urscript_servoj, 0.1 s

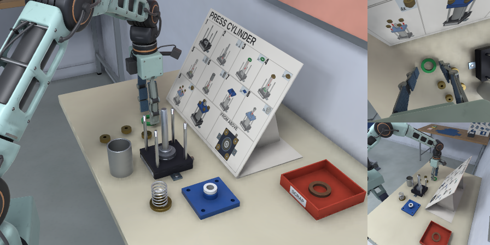R joints -50 47 9 70 -7 64 46, 383 502 835, 0 0 -100, 23 -97 0, 66. Torso joints 245. Base. Camera 256 -566 1474, 17 83 -54, 98 -21 -1
servoj([-0.8740, 0.8207, 0.1488, 1.2210, -0.1244, 1.1095, 0.7991])
rq_move(133)
set_torso([0.245])
set_base([0.000, 0.000, 0.0000])

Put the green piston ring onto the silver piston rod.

servoj([-0.8740, 0.8265, 0.1480, 1.2200, -0.1250, 1.1033, 0.7989])
